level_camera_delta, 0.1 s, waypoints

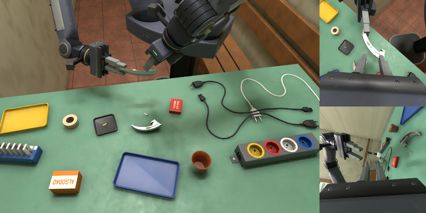R -114 489 561, 88 -1 -48, -12 96 -25, 14. L -15 434 521, -44 85 27, 64 9 76, 31. Camera 1436, 2 77 63, 100 -2 0

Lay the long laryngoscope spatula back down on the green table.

R500499501501500498487 L504497521479513491500
